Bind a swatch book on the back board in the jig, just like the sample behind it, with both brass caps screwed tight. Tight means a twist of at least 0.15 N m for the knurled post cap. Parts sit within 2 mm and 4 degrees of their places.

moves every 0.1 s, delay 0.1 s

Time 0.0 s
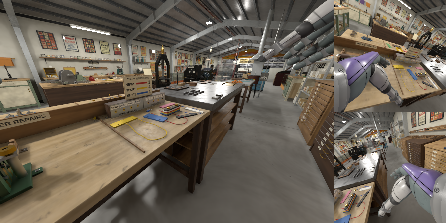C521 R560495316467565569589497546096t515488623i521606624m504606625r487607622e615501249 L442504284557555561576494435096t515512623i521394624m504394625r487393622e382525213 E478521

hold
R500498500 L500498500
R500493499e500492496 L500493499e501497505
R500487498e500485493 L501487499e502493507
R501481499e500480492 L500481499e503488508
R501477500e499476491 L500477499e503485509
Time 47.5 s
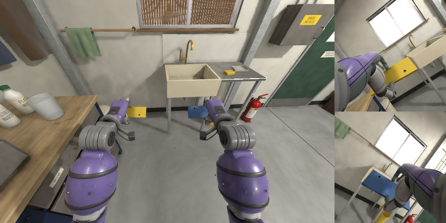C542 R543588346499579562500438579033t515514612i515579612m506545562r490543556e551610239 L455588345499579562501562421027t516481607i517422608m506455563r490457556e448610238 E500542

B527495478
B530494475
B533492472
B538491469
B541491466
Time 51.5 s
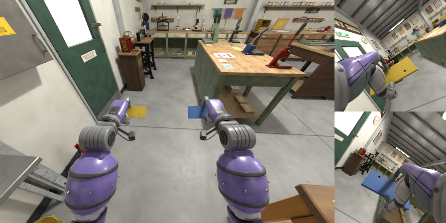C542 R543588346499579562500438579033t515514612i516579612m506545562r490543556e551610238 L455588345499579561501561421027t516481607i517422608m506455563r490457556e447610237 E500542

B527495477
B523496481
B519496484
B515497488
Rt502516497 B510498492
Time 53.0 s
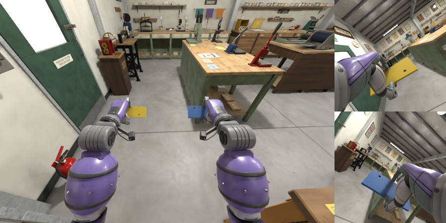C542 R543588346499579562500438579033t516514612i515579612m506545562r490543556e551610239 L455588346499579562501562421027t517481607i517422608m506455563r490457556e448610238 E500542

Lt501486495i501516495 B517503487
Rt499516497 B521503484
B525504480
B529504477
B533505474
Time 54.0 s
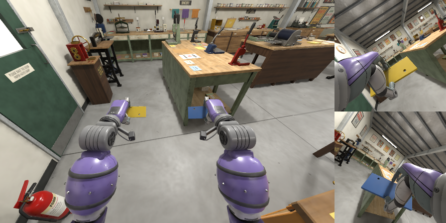C542 R543588346499578562500438578032t514514612i515578611m506545562r490543556e551610239 L455588346499579562501562421027t517481607i516422608m506455563r490457556e448610238 E500542

B555507457
B557508455
B560508453
B562507451
B564507449
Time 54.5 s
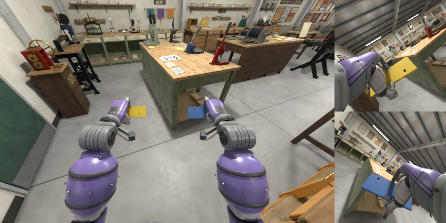C542 R543588346499579562500438579032t514514612i515578611m506545562r490543556e551610238 L455588345499579561501561421027t517481607i516422608m506455563r490457556e448610238 E500542

B567508447
B570508445
B571508444
B572508443
B572508443
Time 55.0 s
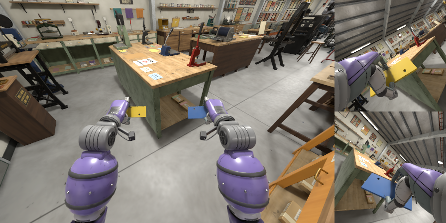C542 R543588346499579562500438579032t514514612i515578611m506545562r490543556e551610238 L455588345499579561501561421027t517481607i516422608m506455563r490457556e448610238 E500542

B572508443
B573508443
B574508441
B574509441
B572509443
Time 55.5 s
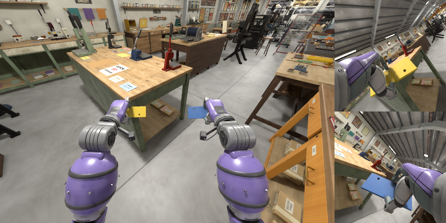C542 R543588346499579562500438579032t514514612i515578611m506545562r490543556e551610239 L455588346499579561501561421027t517481607i516422608m506455563r490457556e448610238 E500542

B572508443
B570508445
B571508444
B569508446
B568508447
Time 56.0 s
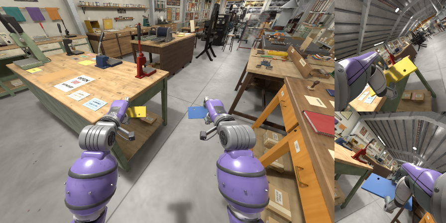C542 R543588346499579562500438579032t514514612i515578611m506545562r490543556e551610238 L455588345499579561501561421027t517481607i516422608m506455563r490457556e448610238 E500542

Rt501516496i502486496 B565508448
Lt499486495 B563507449
B559507453
B556507456
B553507458
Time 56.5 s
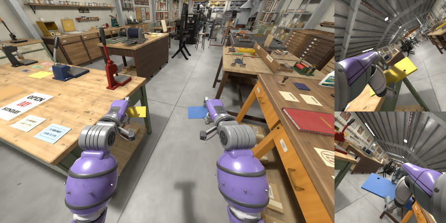C542 R543588346499579562500438579032t514514612i515578611m506545562r490543556e551610238 L455588345499579561501561421027t516481607i516422608m506455563r490457556e448610237 E500542

B551507460
B549506462
B544506465
B541506467
B537505471
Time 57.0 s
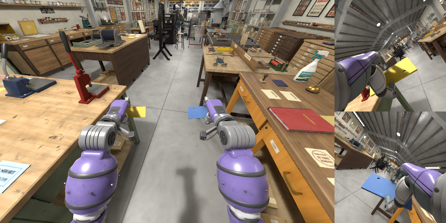C542 R543588346499579562500438579032t514514612i515578611m506545562r490543556e551610238 L455588345499579561501561421027t516481607i516422608m506455563r490457556e448610237 E500542

B532504475
B528504478
B524504481
B520503484
B516503487
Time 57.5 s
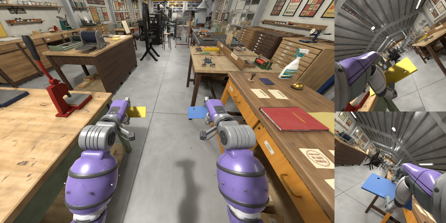C542 R543588346499579562500438579032t514514612i515578611m506545562r490543556e551610238 L455588345499579561501561421027t516481607i516422608m506455563r490457556e447610237 E500542

B512502490
B507501494
hold
B503500500
B509500501
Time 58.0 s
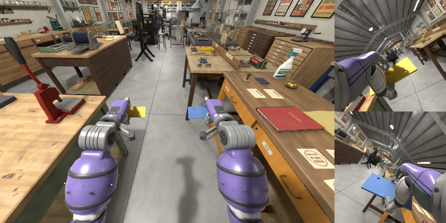C542 R543588346499579562500438579032t514514612i515578611m506545562r490543556e551610238 L455588345499579561501561421027t516481607i516422608m506455563r490457556e448610237 E500542

B516500502
B523500502
B529501502
B535501503
B541501504
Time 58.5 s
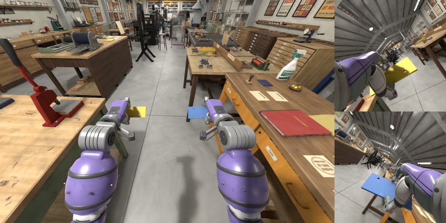C542 R543588346499579562500438579032t514514612i515578611m506545562r490543556e551610239 L455588345499579562501562421027t516481607i516422608m506455563r490457556e447610238 E500542

B546501504
B551501504
B555500504
B560501505
B562501505
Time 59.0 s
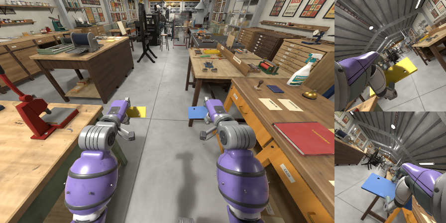C542 R543588347499578562500438578032t514514612i515578611m506545562r490543556e551610239 L455588346499579562501562421027t516481607i516422608m506455563r490457556e448610238 E500542

B564501505
B567501506
B569501506
B572501506
B571502506
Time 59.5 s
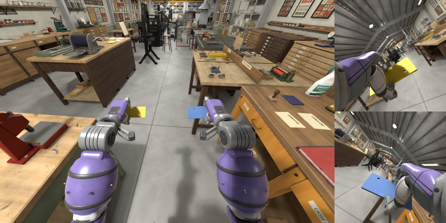C542 R543588347499578562500438578032t514514612i515578611m506545562r490543556e551610239 L455588346499579562501562421027t516481607i516422608m506455563r490457556e447610239 E500542

B572502506
B571501506
B569501506
B569501506
B566501505
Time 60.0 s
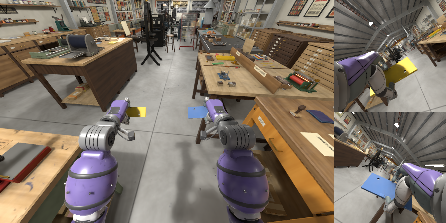C542 R543588346499579562500438579032t514514612i515578611m506545562r490543556e551610238 L455588345499579561501561421027t516481607i516422608m506455563r490457556e447610238 E500542

B563501505
B559501505
B555501505
B551501504
Rt502516495i502487497 B546501504
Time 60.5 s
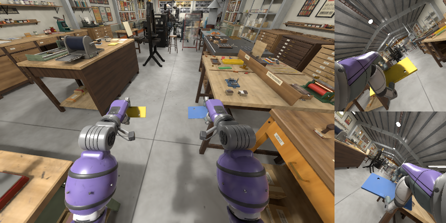C542 R543588346499579562500438579032t514514612i515578611m506545562r490543556e551610238 L455588345499579561501561421027t516481607i516422608m506455563r490457556e447610238 E500542

B541501504
B536501503
B530500502
B523500502
B517500501
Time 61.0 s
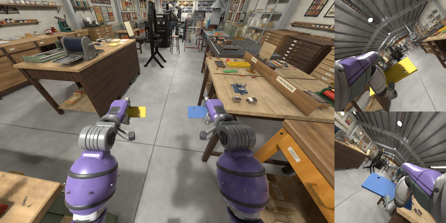C542 R543588346499579562500438579032t516515611i515579612m506545562r490543556e551610238 L455588345499579561501561421027t516481607i516422608m506455563r490457556e448610237 E500542

B511500501
hold
Rt500514497i502485496
hold
hold
